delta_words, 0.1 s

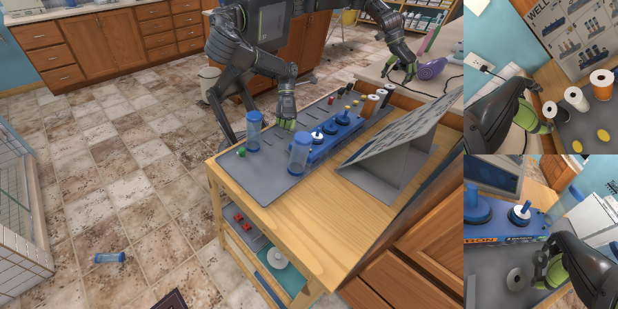R 208 556 699, 0 100 -1, -5 -1 -100, 22, tips 17 21 106, 17 72 108, 6 44 67, -10 41 60, -21 40 55. L 689 448 901, 2 100 -4, -61 4 79, 73, tips 15 -2 125, 24 -91 125, 6 -91 125, -10 -41 66, -21 -39 60. Base. Camera 1379, -2 70 71, 100 3 0

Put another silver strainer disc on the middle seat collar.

R right 46 up 28 near 5 ccw 2 close 15t500505498i501492497m500500498r500501498l500501498 L right 1 down 1 tipaway 0 close 1t500500500i500500500m500500500r500500499l500500500
